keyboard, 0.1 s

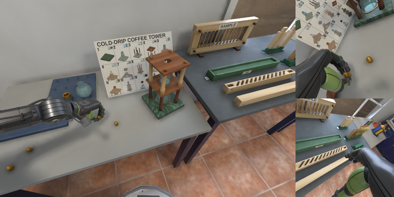R 533 212 409, 0 100 -1, 66 0 75, 96, tips 15 -12 123, 21 106 124, 4 106 125, -13 107 122, -28 104 102. L -228 529 348, 3 100 6, -43 7 -90, 10, tips 15 -34 124, 24 -60 125, 6 -60 125, -9 -41 58, -21 -40 52. Base. Camera 1303, 0 75 66, 100 0 0

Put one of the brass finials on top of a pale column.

L> r25 e1 x10 middle 0 1 0 ring -1 -1 0
